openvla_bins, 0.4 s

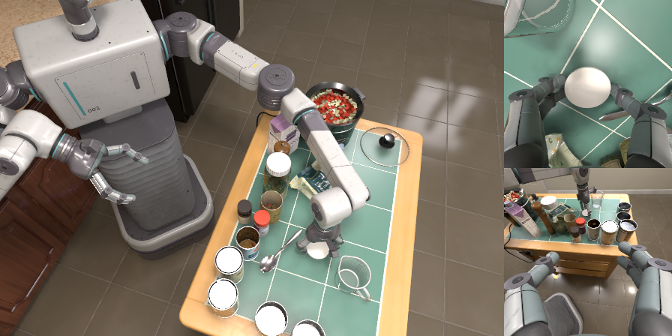R -276 25 825, 81 42 41, -17 84 -52, 88, tips 0 -53 145, 12 52 147, -12 52 147. L 192 233 1019, 3 60 80, -98 19 -11, 62, tips 0 40 145, 12 -38 146, -12 -39 146. Camera 999, 1 -54 -84

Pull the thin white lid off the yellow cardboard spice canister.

128 128 128 128 128 128 178 128 128 128 128 128 128 128 128 128 128 128 128 128 128 128 138 128 133 128 128 124 128 128 124 128
